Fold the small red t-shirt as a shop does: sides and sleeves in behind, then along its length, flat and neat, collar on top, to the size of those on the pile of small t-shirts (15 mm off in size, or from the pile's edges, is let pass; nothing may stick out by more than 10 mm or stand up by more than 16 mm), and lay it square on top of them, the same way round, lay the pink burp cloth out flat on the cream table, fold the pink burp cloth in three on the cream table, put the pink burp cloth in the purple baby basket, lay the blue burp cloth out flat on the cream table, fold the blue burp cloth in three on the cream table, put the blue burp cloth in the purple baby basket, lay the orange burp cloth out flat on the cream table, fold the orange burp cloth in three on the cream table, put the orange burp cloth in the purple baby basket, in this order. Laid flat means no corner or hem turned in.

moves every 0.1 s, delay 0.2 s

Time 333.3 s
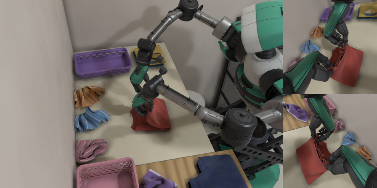C544 R507722483534594503428529436000t516536626i520553626m504551626r487547622l472549609e557657566 L509722454535594503581471449000t516460623i521444625m504445625r487449621l473447609e578666386

R492514500500500495500 L491514500501500496500
R493513500500500496500 L492513500500500496500
R493513499500500496500e494504489 L493513499500500496500
R494513500500500496500e494504489 L493512499500500496500
R495512500501500497500e495507492 L495512500500500497500
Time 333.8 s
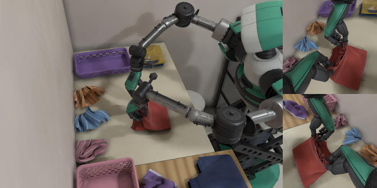C544 R502729483543590503431535436000t516536626i520552626m504551626r487547622l472549609e553662561 L504729454543590504578465449000t516460623i521444625m504445625r487449621l473447609e573672393

R497506500500500498500 L497506500500500498500
R499502500
hold
hold
R504494500501500502500 L503495500500500502500e503492495
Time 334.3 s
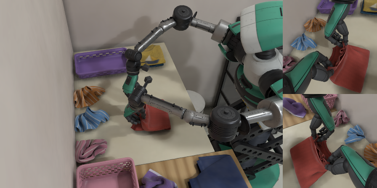C544 R500733482547588504433538436000t516536626i520552626m504551626r487547622l472549609e551665557 L502733454547588504577461449000t516460623i521444625m504445625r487449621l473447609e571675397

R507489500500500504500 L507490500499500504500
R509486499500500505500 L509486500499500505500
R510487499500500505500 L511488500500500505500
R510486500500500505500 L510487500500500505500
R510486501499500505500 L510487500500500505500
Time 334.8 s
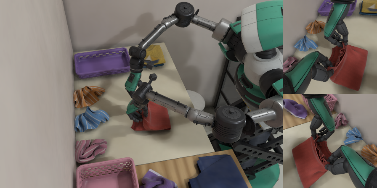C544 R503729482542591504431535437000t516536626i520552626m504551626r487547622l472549609e552662560 L505729454542591503579465449000t516460623i521444625m504445625r487449621l473447609e573672393

R511486501499500505500 L512487501500500505500
R513486501500500506500 L513486501500500505500
R514486502500500506500 L514486501500500505500
R514486503500500506500 L514486501499500506500
R516486504500500506500e513490513 L516486503499501506500
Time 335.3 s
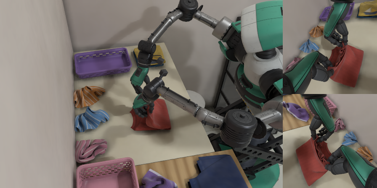C544 R508722483532595503428526436000t516536626i520553626m504551626r487547622l472549609e557657566 L511722454533594503582473449000t516460623i521444625m504445625r487449621l473447609e578667385

R519485505500501506500e515490515 L518484504500501506500e512488487
R520485506500501505500e516493516 L520484504500501506500i499509497e513487489
R519486506500501505500 L520485504500501505500e512489489
R513492506 L513493504e506494495
R504498505 L502499503
